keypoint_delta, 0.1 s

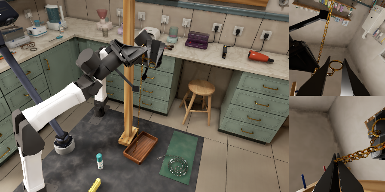R 17 284 661, 75 -55 37, 10 65 76, 3. L 49 365 691, -4 -23 -97, 99 13 -7, 27. Camera 868, 3 60 80, 100 -5 0

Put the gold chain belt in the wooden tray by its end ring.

R496527499509519509504513503 L502501503499507500508509498
